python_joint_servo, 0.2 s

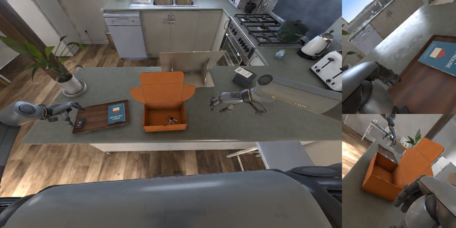R joints 17 92 -35 112 138 -42 -74, 464 -282 136, 8 24 -97, 34 91 25, 35, tips 17 21 123, 26 73 125, 6 73 125, -15 73 121. L joints -11 56 16 84 -104 57 149, 488 504 103, 0 -1 -100, -99 15 0, 93, tips 17 9 123, 28 -100 125, 6 -102 125, -13 -40 67. Torso joints 809. Base. Head -4 57. Camera 120 -5 651, 54 -4 -84, -7 -100 0
right.servo_j([0.296, 1.604, -0.618, 1.959, 2.406, -0.734, -1.294])
right.gripper.move(0.035)
right.move_thumb(0.017, 0.021, 0.123)
right.move_index(0.026, 0.073, 0.125)
right.move_middle(0.006, 0.073, 0.125)
right.move_ring(-0.015, 0.073, 0.121)
left.servo_j([-0.195, 0.978, 0.282, 1.465, -1.824, 0.991, 2.596])
left.gripper.move(0.093)
left.move_thumb(0.017, 0.009, 0.123)
left.move_index(0.028, -0.100, 0.125)
left.move_middle(0.006, -0.102, 0.125)
left.move_ring(-0.013, -0.040, 0.067)
torso.move(0.809)
base.move(0.000, 0.000, 0.000)
head.move(-0.065, 1.000)

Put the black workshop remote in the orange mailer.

right.gripper.move(0.036)
right.move_thumb(0.017, 0.020, 0.124)
right.move_ring(-0.015, 0.073, 0.120)
left.servo_j([-0.135, 0.980, 0.274, 1.324, -1.823, 0.968, 2.555])
left.move_thumb(0.016, 0.009, 0.124)
left.move_index(0.029, -0.102, 0.125)
left.move_ring(-0.013, -0.040, 0.066)
